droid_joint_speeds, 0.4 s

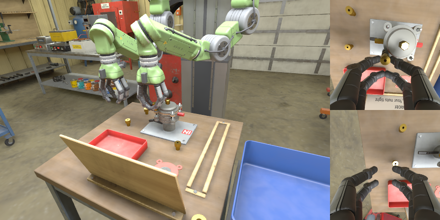R joints 3 -13 47 85 105 164 12, 453 -216 946, 0 0 -100, 0 100 0, 32, tips 18 -24 146, 18 24 147, -18 24 146, -18 -24 146. L joints -31 0 48 65 118 149 63, 464 -29 951, 0 1 -100, -7 100 1, 16, tips 18 16 147, 18 -16 146, -18 -6 143, -18 5 143. Torso joints 784. Base. Camera 975 296 1251, -78 -42 -47, -45 89 -5

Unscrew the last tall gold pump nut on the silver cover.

[0.00, 0.02, -0.05, 0.02, 0.02, -0.02, 0.02, 0.74, 0.000, 0.000, 0.000, 0.000, 0.000, 0.000, 0.000, 0.000, 0.000, 0.000, 0.000, 0.000, 0.04, -0.11, -0.04, 0.20, -0.08, 0.10, 2.05, 0.99, 0.000, 0.011, 0.005, 0.000, -0.018, 0.009, 0.000, -0.016, 0.006, 0.000, 0.016, 0.009, 0.005, 0.000, 0.000, 0.000]
